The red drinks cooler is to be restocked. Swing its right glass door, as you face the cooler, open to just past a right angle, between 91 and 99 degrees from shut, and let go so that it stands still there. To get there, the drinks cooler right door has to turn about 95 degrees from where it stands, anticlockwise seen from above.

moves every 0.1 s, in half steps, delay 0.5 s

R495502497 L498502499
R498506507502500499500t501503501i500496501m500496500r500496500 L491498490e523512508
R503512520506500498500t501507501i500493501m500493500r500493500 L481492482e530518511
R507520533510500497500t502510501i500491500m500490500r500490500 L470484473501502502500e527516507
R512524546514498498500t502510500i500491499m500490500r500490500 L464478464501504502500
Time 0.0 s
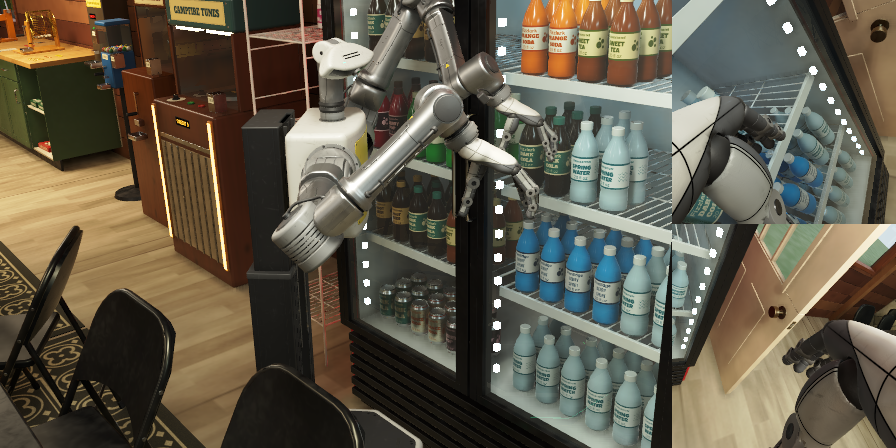C521 R569629589500600500599500484104t509490633i525612635m507613635r489613631e477630568 L608636699500600500401500515104t509510633i525388635m506387635r489387631e551541774

R514530560520498497500t501509499i500491499m500489500r500490500 L455470456499506504500
R517536572524500496500t501509500i500490500m500489500r500490500 L448464452498506507500
R518540584526500495500t502509500i500490500m500489500r500489500 L446458452496506509500
R518542590528500495500t502510500i500489500m500489500r500489500 L444454453496508509500
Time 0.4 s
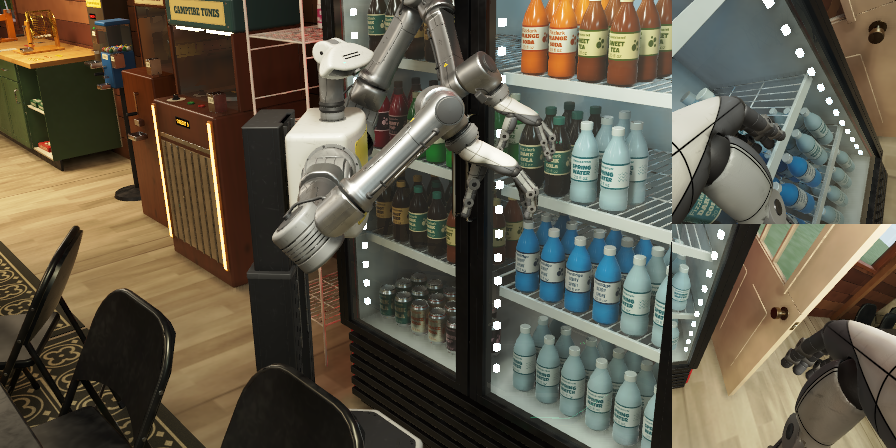C521 R570630592501600503599500484095t510495634i525606636m506607635r489607631e477631568 L606635697500600500401500515104t509510633i525388635m506387635r489387631e552541775

R514544591530500496500t502510500i500489500m500489500r500489500 L441450456496510509500
R512544592532500496500t502510500i500495500m500495500r500495500 L437446457494510510500e497498505
R510544591532500496500t500503500i500495500m500495500r500495500 L435444459494510510500
R509542589534502495500t500503500 L434442462496512509500
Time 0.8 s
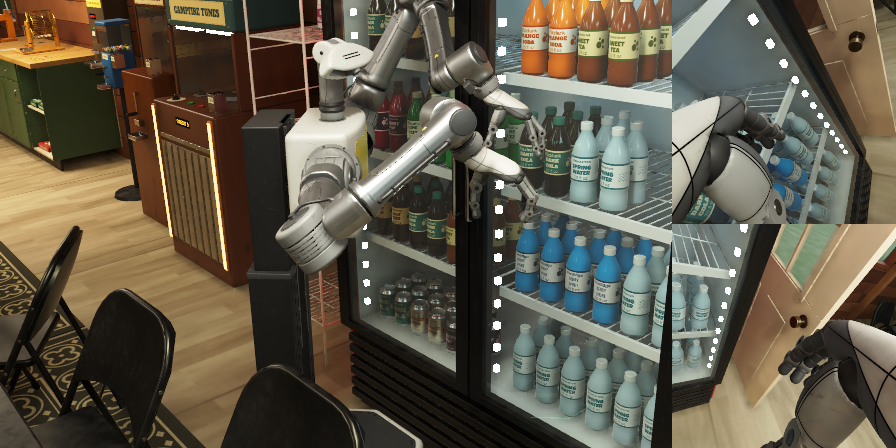C521 R575636607502599516599500484070t512507634i525593635m506593635r489594631e478631568 L596628688496600499402496519104t509510633i525388635m506387635r489387631e550540772

R510544591534502495500t500502500m500499500 L432440464496512509500
R510544591534500495500t501515498i499492499m500496499 L431440467496512509500
R508544593534498495500t500502500i500499500m500499500 L427442468496514509500e519508509
R508542593534498495500t500507499i500496500m500497500 L426442470497514511500e529512507
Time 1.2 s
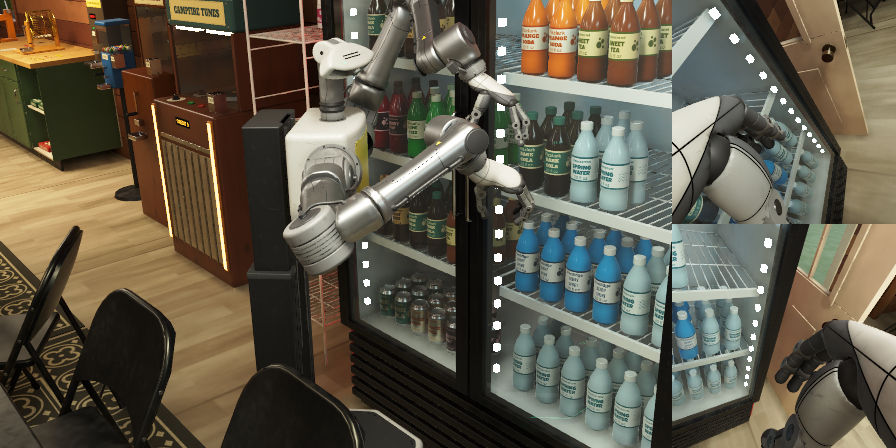C521 R580645628505593536599501484047t514520634i525582635m506582635r489583631e481632568 L584616679489599496404490526104t509510633i525388635m506387635r489387631e546538771

R508542593534498495500t499494501i501503501m500501501 L424444473497514511500
R509542595534498497500m500501500 L418448472497516511500
R505540596534498497500i500503500 L412454474499516511500e528514497
R505538596534498495500 L413458478499516511500e532516496
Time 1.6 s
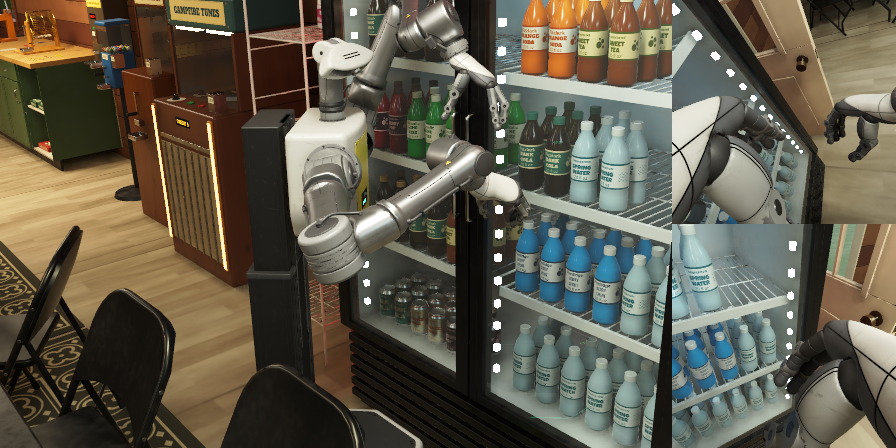C521 R583653649507582557599502484034t515528633i524576635m506578635r489580631e487637568 L569603672482598495407485535104t509510633i525388635m506387635r489387631e543537771

R506538598532496496500 L415464485497518513500e521510503
R504538600532496496500 L413470490497520513500e528514505
R500538599532498496500 L408474498497520511500e535516505
R498538600532498496500 L407478500497520511500
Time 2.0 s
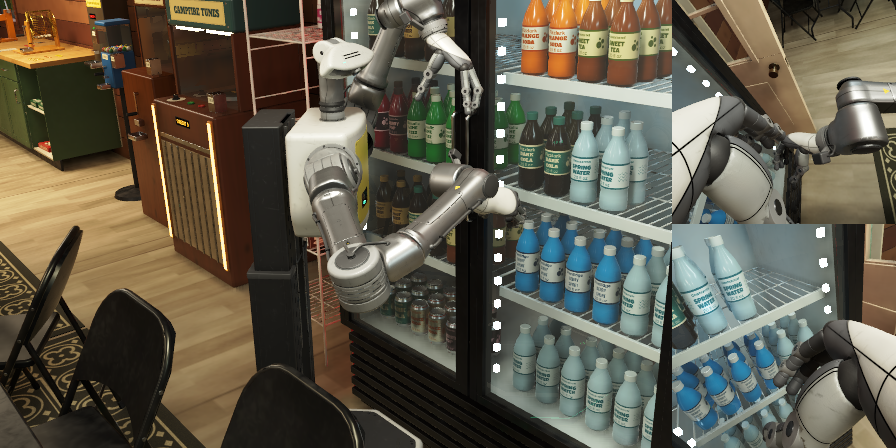C521 R586662673508564577599504487040t514523634i525578636m506579635r489580631e502658572 L550590666474596495414479546104t509510633i525388635m506387635r489387631e543537768

R493538599532496496500 L404484503495520512500
R489540598532498496500 L400488506495522512500e528512511
R484540595532498496500 L403492507495522512500e537516507
R482540594532500496500 L408494510494522510500e531514508
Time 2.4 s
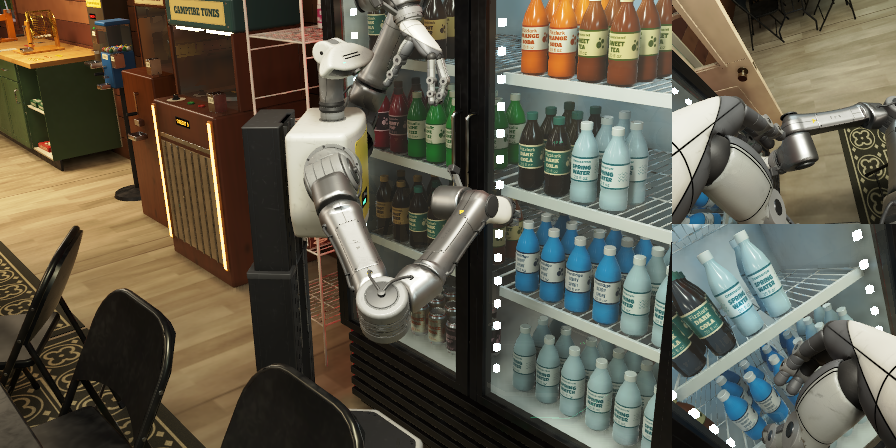C521 R587668692507547588599504490040t514523634i525579635m506579635r489580631e511675580 L534584665466594498422473556104t509510633i525388635m506387635r489387631e544538766

R481538584528500495500 L416494510496520509500e522510513
R480534572524500496500 L426496509496518509500e518508514
R482526555520502497500 L440498508498514507500
R484520542514502498500 L456500506498510507500
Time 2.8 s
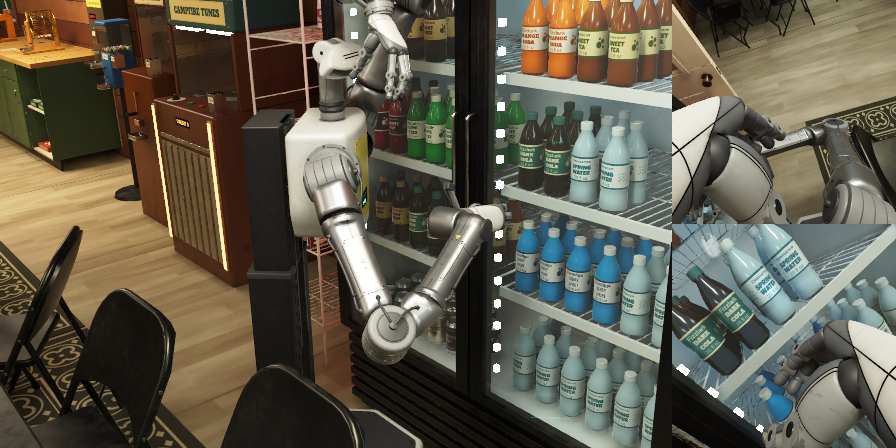C521 R586676717506522597600503494040t514523634i525579635m506579635r489580631e512704603 L511580667458591501435470570104t509510633i525388635m506387635r489387631e545539764

R490512525508500500500 L471500501499506504500
R496508509504500499500
hold
R497502497500500500500
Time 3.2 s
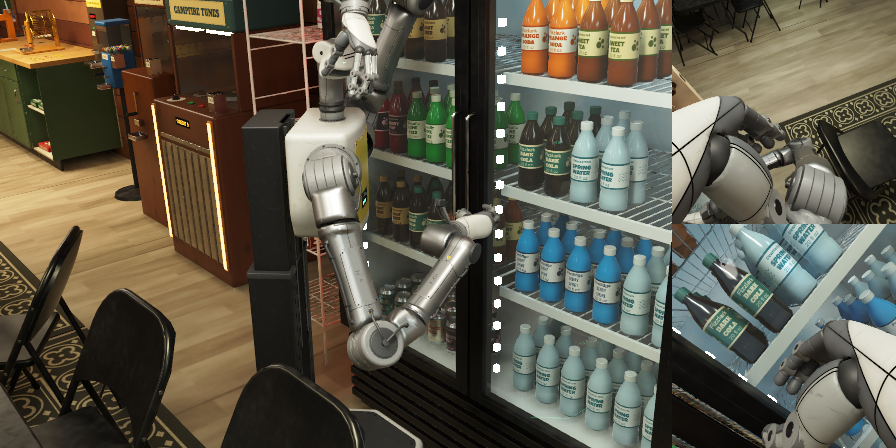C521 R582681733506504600600500494040t514523634i525579635m506579635r489580631e505717620 L495578670454589504447469579104t509510633i525388635m506387635r489387631e544539763

hold
hold
hold
R495502495 L495502495
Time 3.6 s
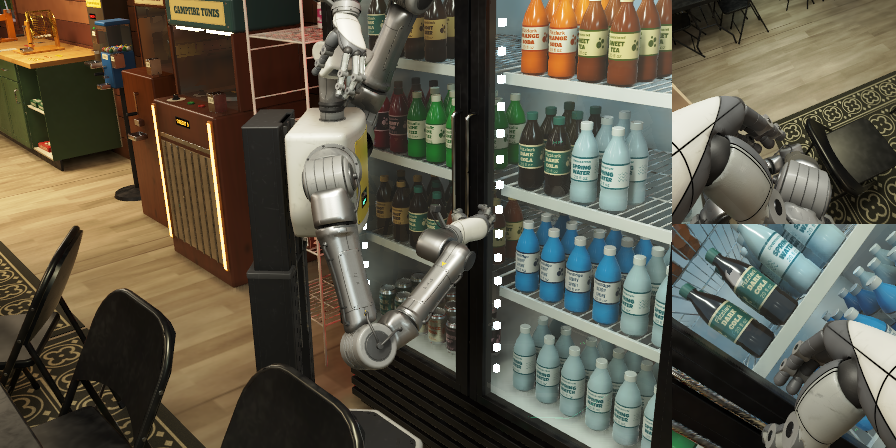C521 R581683736506500600600500494040t514523634i525579635m506579635r489580631e503720623 L492578671452588505449468580104t509510633i525388635m506387635r489387631e544539763

hold
L495502495500502500500
hold
hold
R494502510t500503500i500498500m500498500r500498500
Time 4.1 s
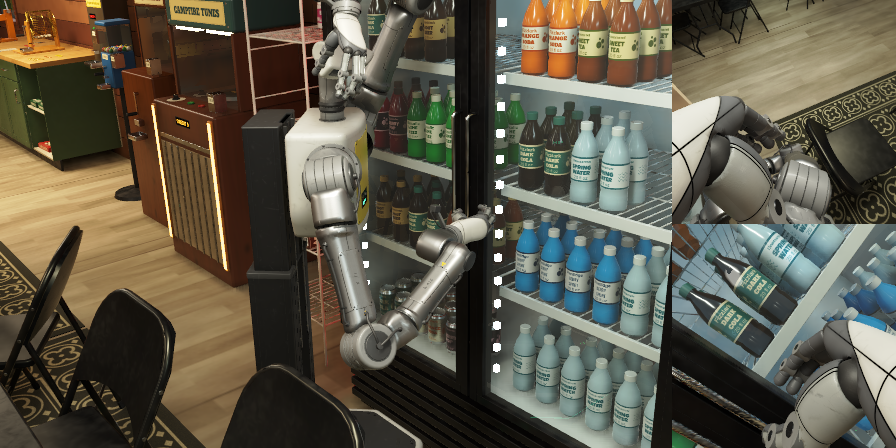C521 R581683736506500600600500494040t514523634i525579635m506579635r489580631e503720623 L492578671452588505449468580104t509510633i525388635m506387635r489387631e544539763

R489504522t501506500i500495500m500495500r500495500 L495500497
R491502537502500499500r500495500
R497500551502498499500t501505500i500495500m500495500r500495500
R500500554t501504500i500495500m500495500r500495500
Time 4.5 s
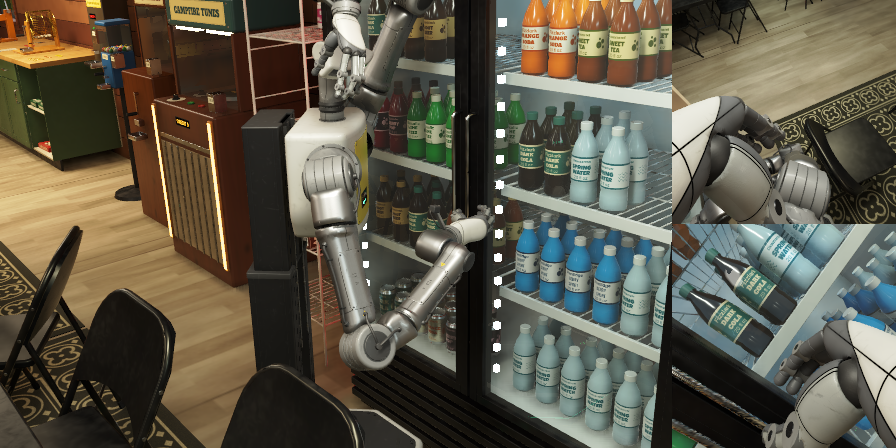C521 R581683736506500600600500494040t514523634i525579635m506579635r489580631e503720623 L491578670452588505450468581104t509510633i525388635m506387635r489387631e544539763

R500500548t501504500i500495500m500495500r500495500
R499500533502500499500t501504500i500495500m500495500r500495500
R499500521t501504500i500495500m500495500r500495500
R499502511t501504500i500495500m500495500r500495500
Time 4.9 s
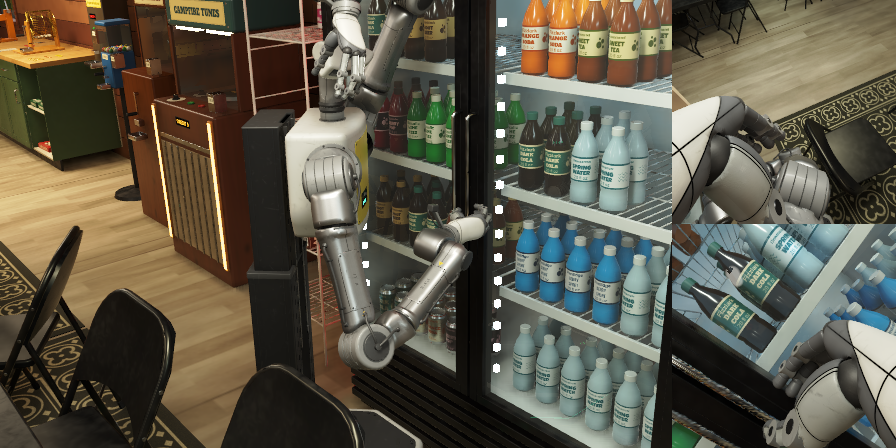C521 R580683741506499600600500494031t515527634i525575635m506575635r489576631e502722628 L491578670452588505450468581104t509510633i525388635m506387635r489387631e544539763

R498500507t501504500i500495500m500495500r500495500
R497500505t501504500i500495500m500495500r500495500
Rt501504500i500495500m500495500r500495500
Rt501504500i500495500m500495500r500495500
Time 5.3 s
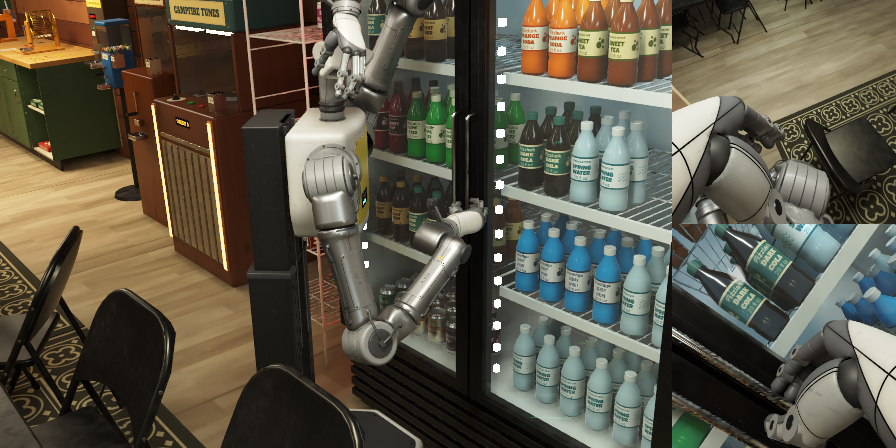C521 R580683751505498600600500495021t516532634i525569635m506569635r489570631e505725639 L492578671452588505450468581104t509510633i525388635m506387635r489387631e544539762

R498502499t501504500i500494500m500495500r500494500
Rt501504500i500499500m500495500r500499500
Rt501504500i500500499m500497500
Ri499498499m500499500r500498499
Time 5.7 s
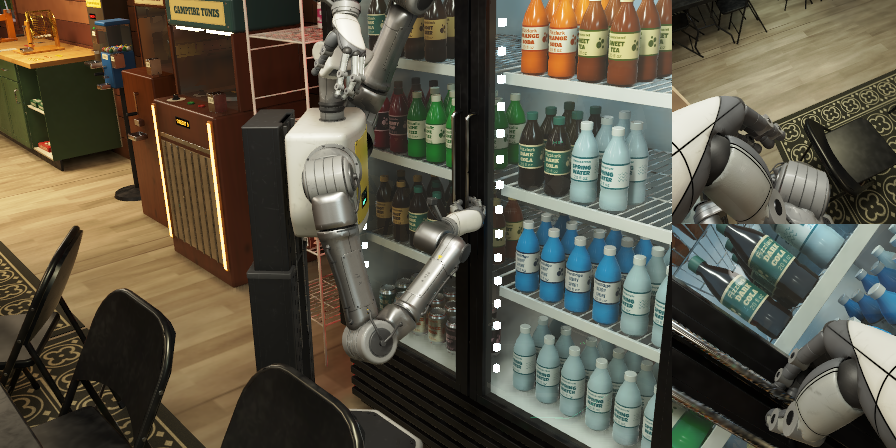C521 R581683754505498600600500495008t516538634i525562636m506562635r489563631e505726642 L491578671452588505450468581104t509510633i525388635m506387635r489387631e544539762

Rt501508497i499491497m500498498
R495500497t502521490i497483494m500494496r500496498
R490502492500498500500t504532482i495477489m499490494r500494497
R482502486t504533481i494476488m499490494r500494497
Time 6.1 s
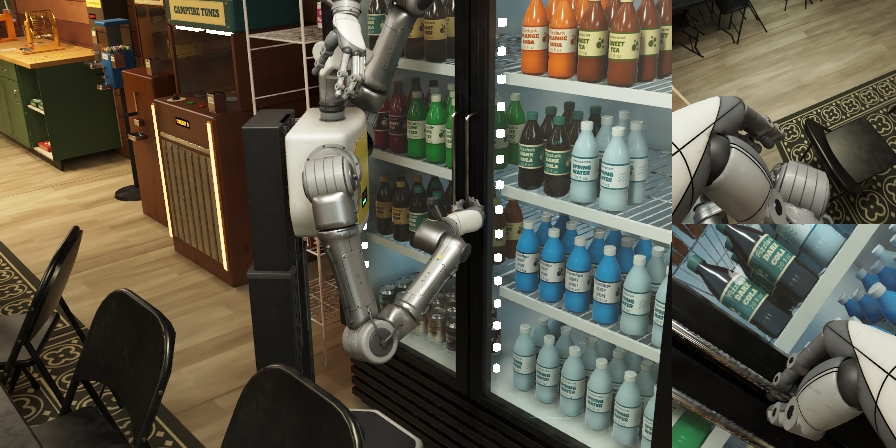C521 R581683754505498600600500495000t517542634i525559637m506556636r489559632e505726642 L492578670452588505450468581104t509510633i525388635m506387635r489387631e544539762

R478502479502496501500t503531482i494475488
R472502472502496501500t503530482i494475488r500495498
R463502462502494499500t503529482
R455502456502490499500t503530482 L492502492
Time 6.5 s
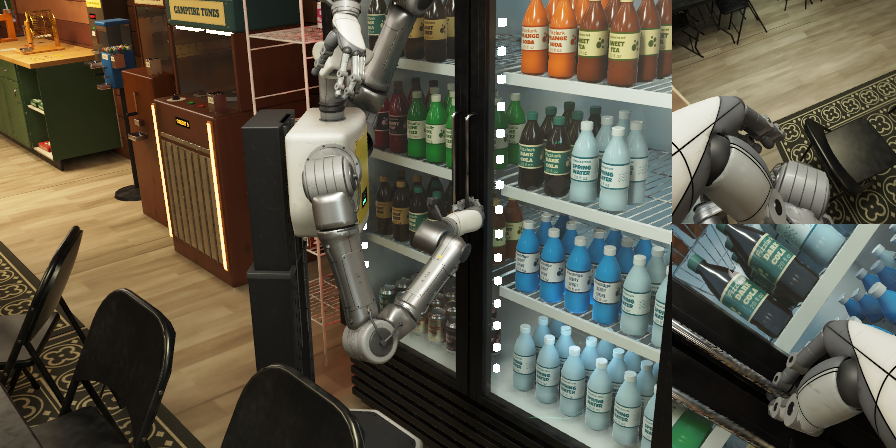C521 R581683754505498600600500495000t518548633i526558636m507554634r489558631e505726642 L492578671452588505450468581104t509510633i525388635m506387635r489387631e544539762

R454502452502484499500t504531482
R453500448502480499500t504531482
R447500440501476498500t504531482 L502500501
R437500428499474498500t504531482
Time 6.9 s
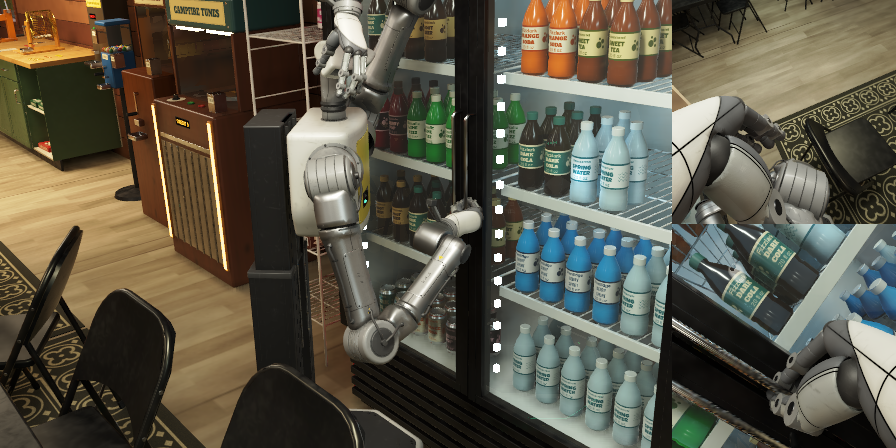C521 R578683753502497600600501498000t519550632i525559636m506554634r489559631e505725638 L492578671452587505450468581104t509510633i525388635m506387635r489387631e544539762

R432500415500480500500t503530482
R430500409500486500500t503531482 L492502494
R433500406502492499500t503531482
R437500405502496501500t503531482r500498499
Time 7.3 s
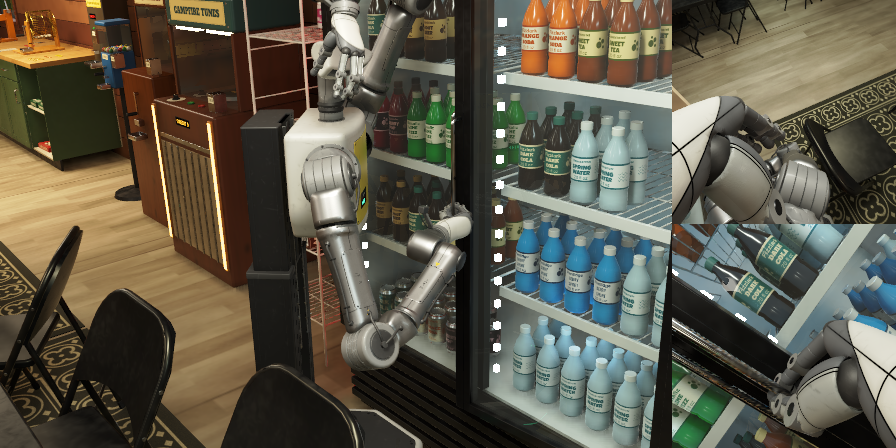C521 R566683741490496599600500510000t519550632i524558636m506552633r489557631e508712612 L492578671452588505450468581104t509510633i525388635m506387635r489387631e544539763

R439500403502502501500t503531482
R442502400504506501500t503531482
R445502397504510499500t503531482
R449502396502512499500t503531482
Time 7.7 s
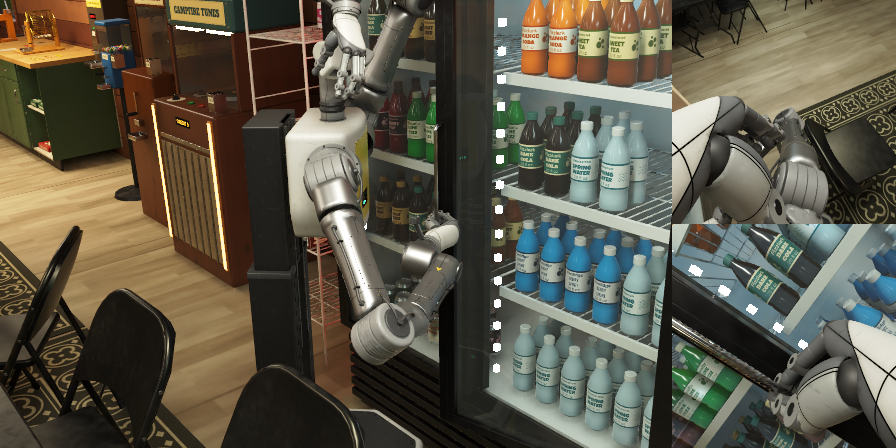C521 R554683727479496598598500521000t519550632i524558636m506552633r489556630e510692591 L491578670452588505450468581104t509510633i525388635m506387635r489387631e544539763

R455502392500516500500t503531482
R458502391500518500500t503531482r500499500
R462502390499520498500t503531482
R466502389498522499500t503530483i495475488r500499500
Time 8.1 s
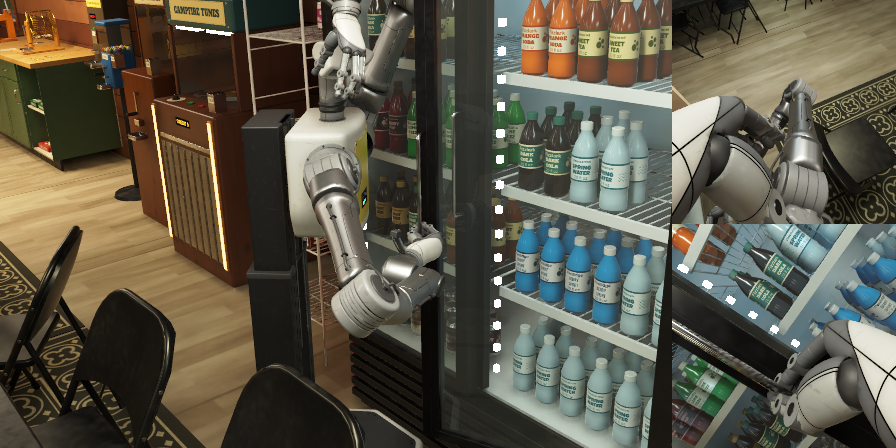C521 R540683704482494598598500518000t519550632i524558636m506552633r489556630e496660572 L491578671452588505450468581104t509510633i525388635m506387635r489387631e544539763

R472502387498524499500t503530483m500494497r500498499
R474502387498526501500t503530483i495476488r500497499
R478502388498526501500t504531482m499494497
R483500389498528499500t504530482
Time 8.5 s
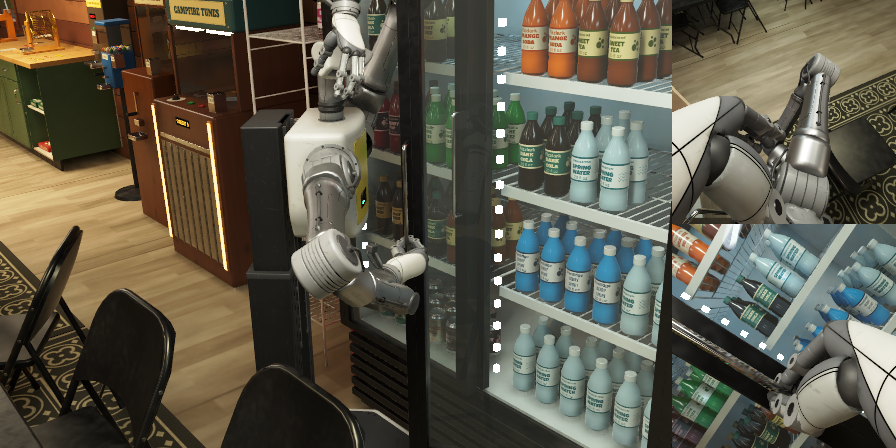C521 R532683685493494600600500507000t519550632i524558636m506551632r489556630e483641568 L491578670452588505450468581104t509510633i525388635m506387635r489387631e545539763

R486500388498530499500t504530482r500498499
R490502387498530501500t503530483
R495502388500530500500t503529483i494476488
R497502389500532500500t503529483
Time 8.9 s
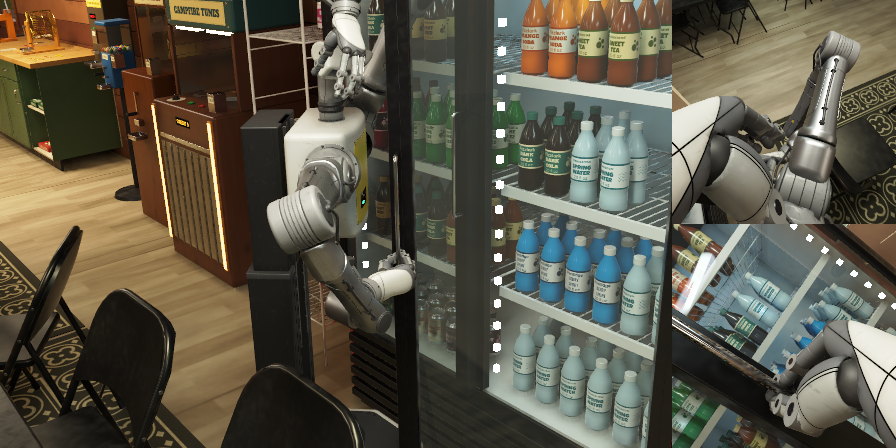C521 R526683662510497599599500490000t519550632i526557636m507550632r489554630e474620569 L491578670452588505450468581104t509510633i525388635m506387635r489387631e545539763

R500502390499532498500t503529483m501498499
R502504392501532498500t503528483
R506502397502532499500t503528483
R508502405502530499500t503528484 L495502497
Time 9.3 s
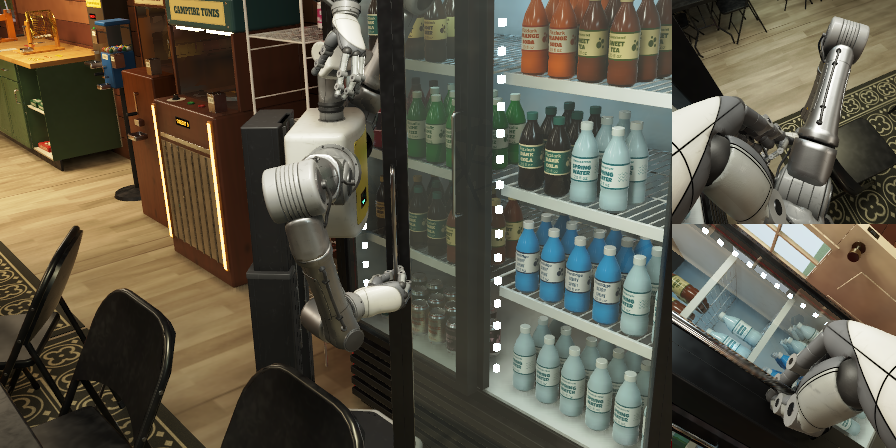C521 R524683636534499594594500466000t519551631i526557636m505547631r489552629e472607573 L491578670452588505450468581104t509510633i525388635m506387635r489387631e545539763

R507504417501526498500t503528484i493474488
R506504428501524498500t503528484
R504502439502520499500t503528484i493472487m499497499
R501502450502516499500t503528483i492472486
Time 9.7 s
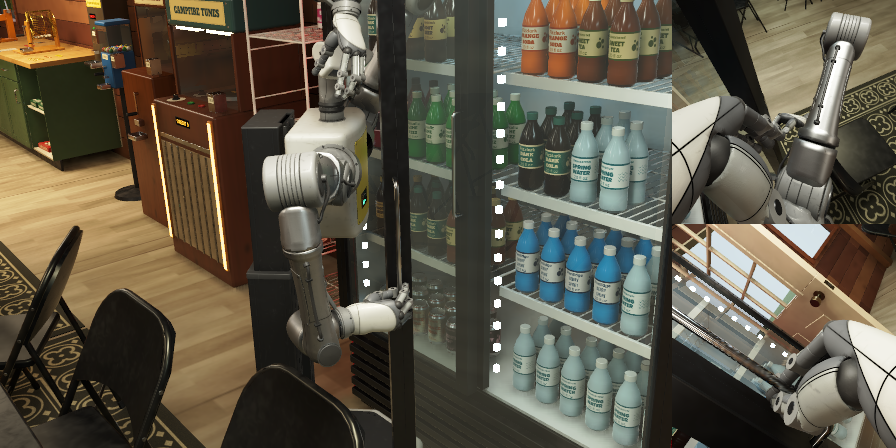C521 R526683613554499584584500446000t519553631i526558636m506547631r489552629e472605573 L492578670452588505450468581104t509510633i525388635m506387635r489387631e545539763

R500504463499514498500t503528483i492471486m499496498
R497504472499510498500t503528483
R493504481t503528483
Rt503528483m500497499
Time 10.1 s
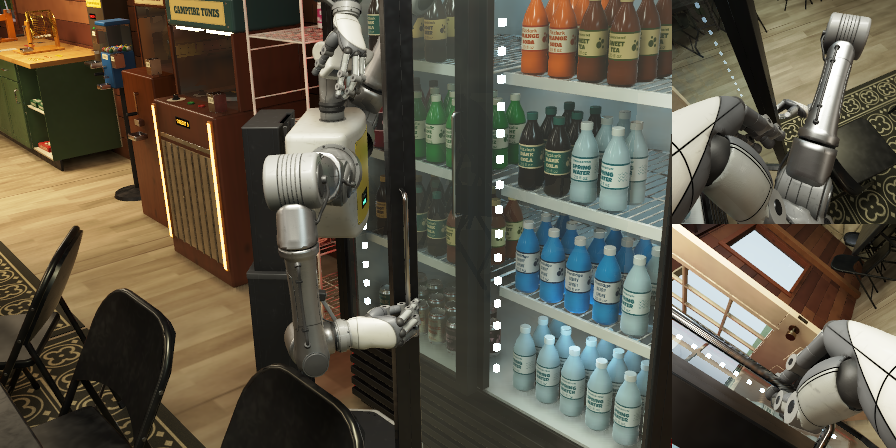C521 R529683598566498575575500434000t519553631i527559637m507547631r489552629e472606573 L492578670452588505450468581104t509510633i525388635m506387635r489387631e545539763

Rt503528483
Rt503528483
Rt502521488i494477490m501498498
Rt501507497i498492498m500499500
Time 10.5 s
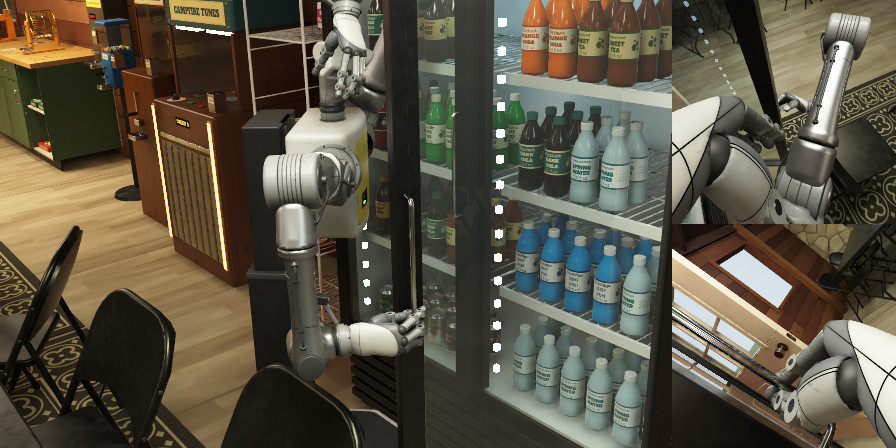C521 R531683590572498569569500428000t519554631i527559637m505546631r489552629e472606573 L492578670452588505450468581104t509510633i525388635m506387635r489387631e544539763

R488504495500502500500t500499500i501500500m500501500r500501500
R488504493i501499499
R485504492502502499500t500499500r500501500
R485504492t500499500i499499499m500501499r500501500
R485504492500502500500t499497500i500501499m499501499r500502499
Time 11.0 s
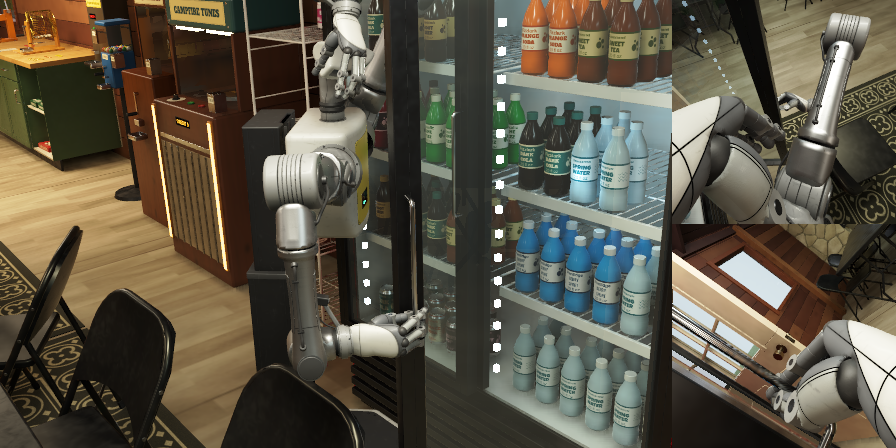C521 R531683589573497569569500427000t519554631i525560637m506547632r489552629e472606573 L492578671452588505450468581104t509510633i525388635m506387635r489387631e544539763

R485504490t498490502i499505499m499509501r500506500
R485504490t497484503i498506498m500516501r500507500
R485504490t497482503i498508498m501518501r501513500
R487506491501502502500t497480502i498508497m502517500r501511499
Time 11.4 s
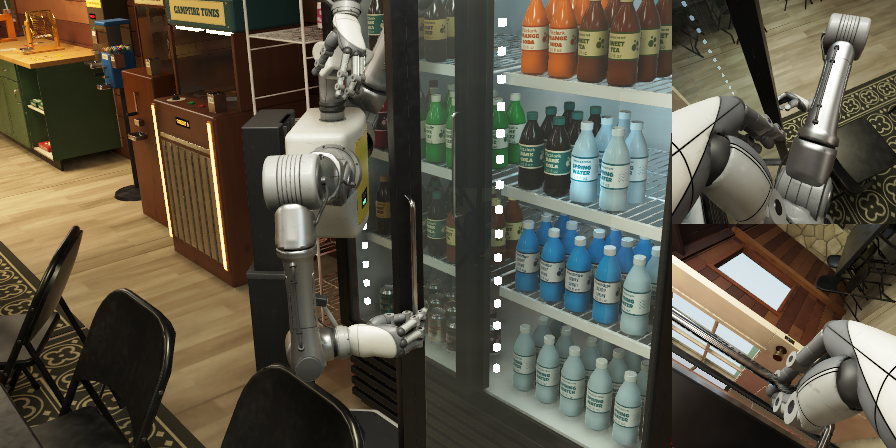C521 R530683589573497568568500427000t519553631i527563637m505550633r488555630e472606573 L492578671452588505450468581104t509510633i525388635m506387635r489387631e544539763

R487504491t497481502i499504500m502507501r501513499
R487504489500502500500t498485501i500500501m501501501r500507500
R478504479500504500500t499495500r500500501
R463504471502506501500t501503500r499496501
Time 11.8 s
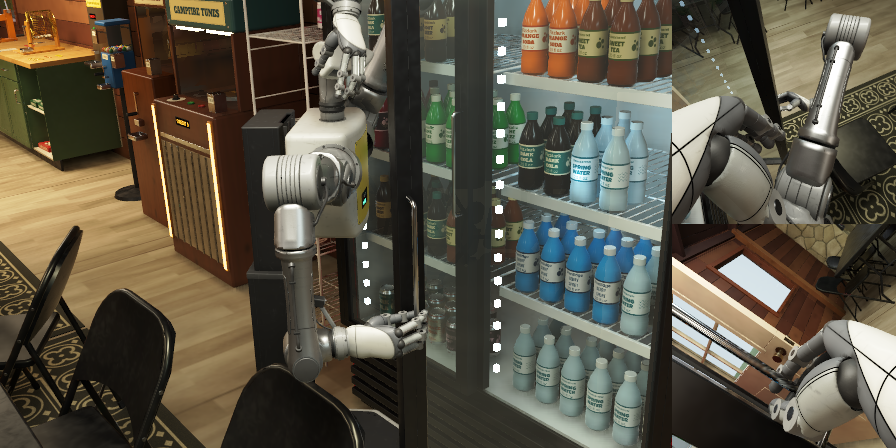C521 R529682588573497568568500427006t518544632i526569636m504563634r488565631e472606573 L492578670452588505450468581104t509510633i525388635m506387635r489387631e544539763

R450508482509510504500t501506500r500496501
R443512505518514506500t501505500r500498500
R449516532525516508500
R456518551529518509500
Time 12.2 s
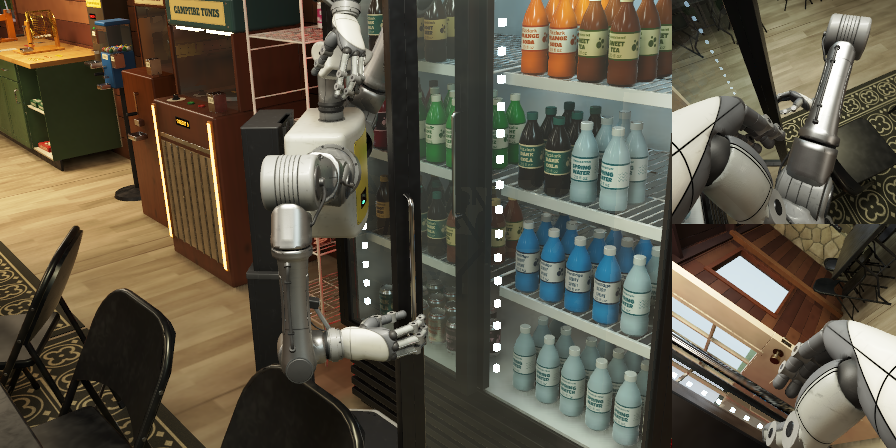C521 R526683586574497567567500426035t514522634i525574635m506574635r489578630e471606573 L491578671452588505450468581104t509510633i525388635m506387635r489387631e545539763

R465516561529520509500
R470516564530520511500
R476516566532518510500
R483514567531518508500
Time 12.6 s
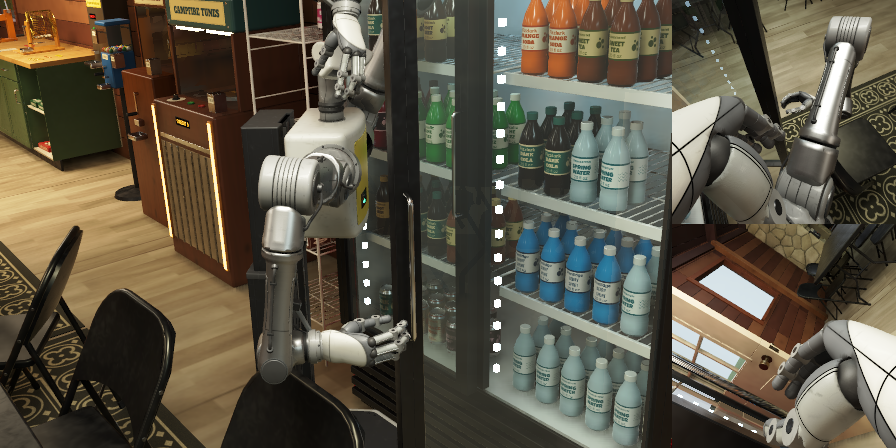C521 R517684584580494560561509421029t515528634i525573635m506573635r489574631e470607573 L491578670452588505450468581104t509510633i525388635m506387635r489387631e545539763

R488512565531518508500
R496510561531518508500
R511510555529518509500
R527510549529518507500e502540493
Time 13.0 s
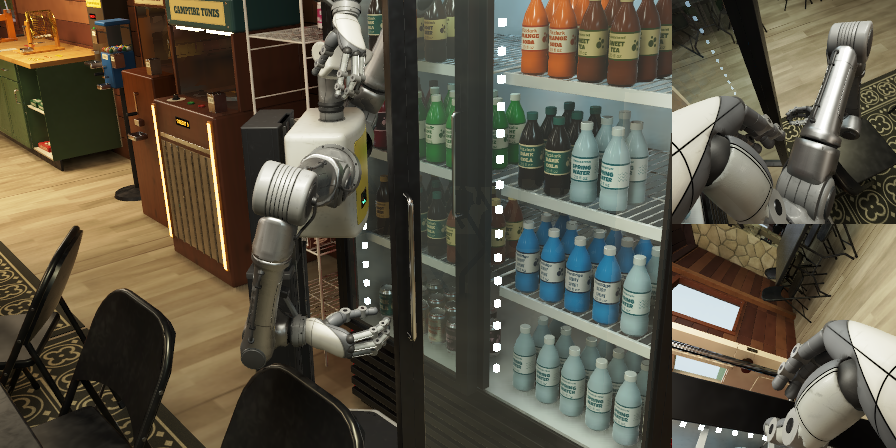C521 R510687597588489546547532417029t515528634i525573635m506573635r489573631e468611572 L491578671452588505450468581104t509510633i525388635m506387635r489387631e545539763

R540510535528516503500e502536493
R544508519523514502500e505530497
R533508501519512503500
R522506490515512502500
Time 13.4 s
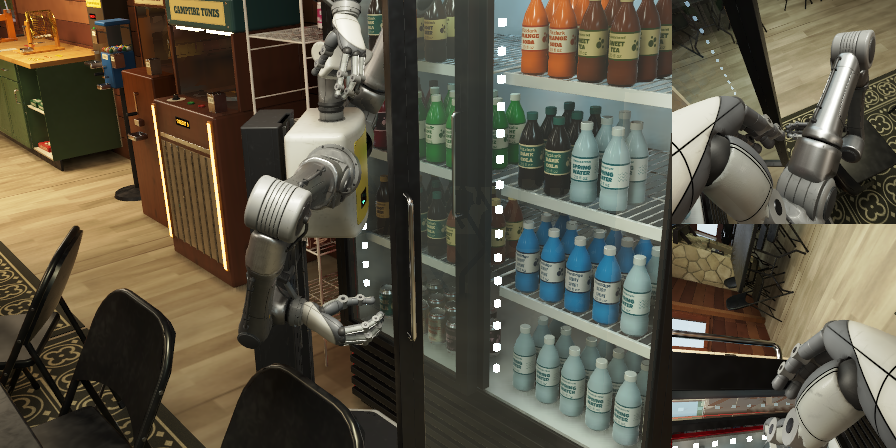C521 R509688611595486529532553421029t515528634i525573635m506573635r489573631e465618571 L491578670452588505450468581104t509510633i525388635m506387635r489387631e545539763

R511506480509510502500
R505504474506510500500
R507504463504510501500
R508506454502510501500
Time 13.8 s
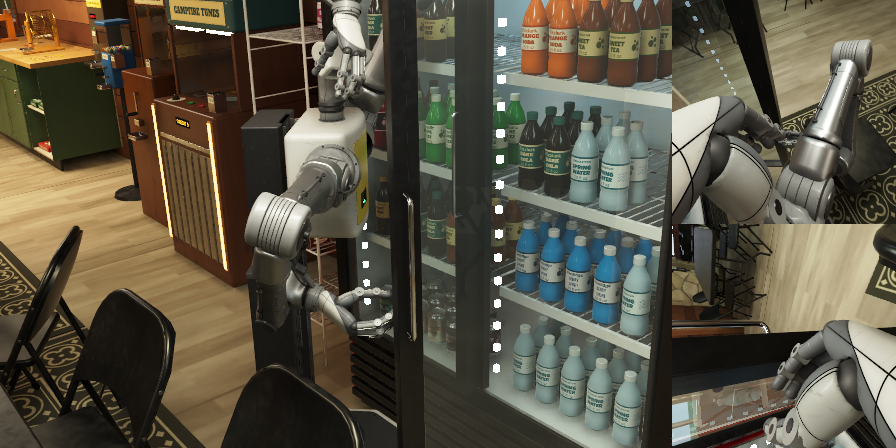C521 R519690616598484513520569431029t515528634i525573635m506573635r489573631e464625570 L492578670452588505450468581104t509510633i525388635m506387635r489387631e545539763

R512504443502510501500
R514502430501512502500
R521500416501514502500i501502500
R526500404499516504500
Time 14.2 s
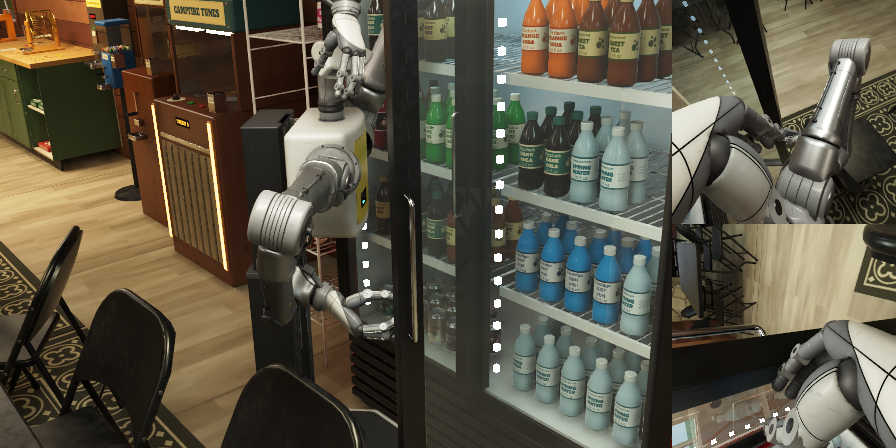C521 R521690612599485505515573433028t515528634i525572635m506573635r489573631e465624570 L491578671452588505450468581104t509510633i525388635m506387635r489387631e545539763

R531500399499516502500i501503501
R533502400499514502500
R536502401498512501500i500501500
R537500405496510501500
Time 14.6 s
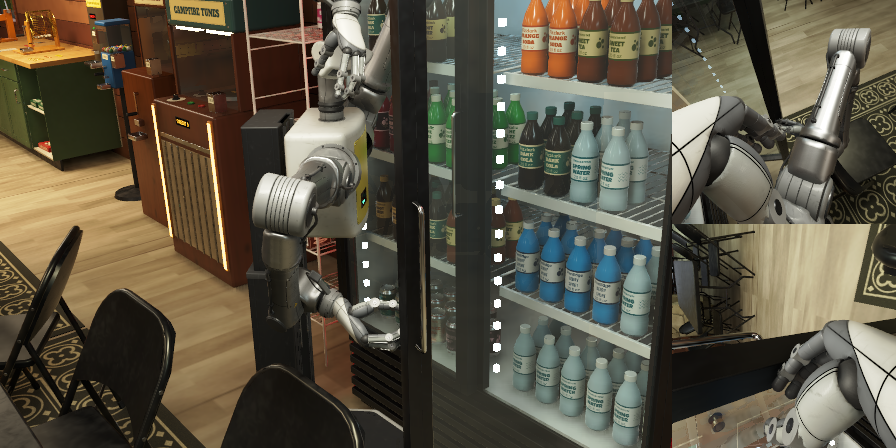C521 R525691599599486497509574433028t515528634i524571635m506573635r489573631e468616571 L491578670452588505450468581104t509510633i525388635m506387635r489387631e545539763

R537500414496510501500
R536500420498508499500i500499500
R537502428498508499500
R534502433
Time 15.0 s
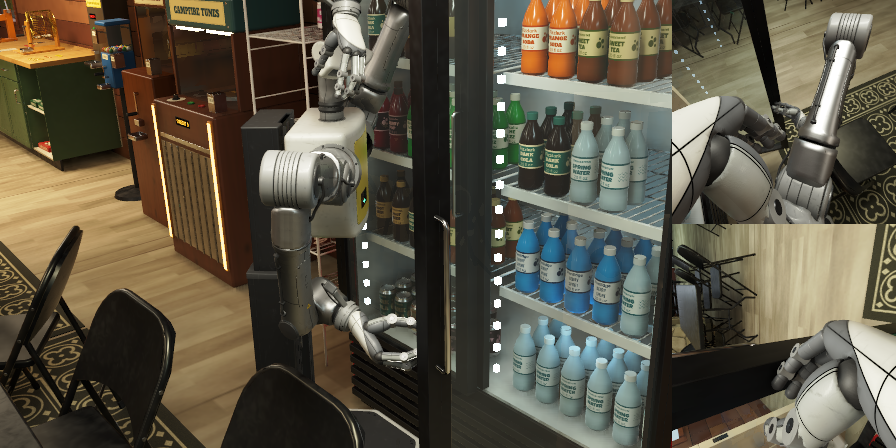C521 R532690578598487488501573432029t515529634i525573636m506573635r489573631e471605574 L491578670452588505450468581104t509510633i525388635m506387635r489387631e545539763

R532502442498506501500
R529502447
R527502453499504498500
R522502459499504498500
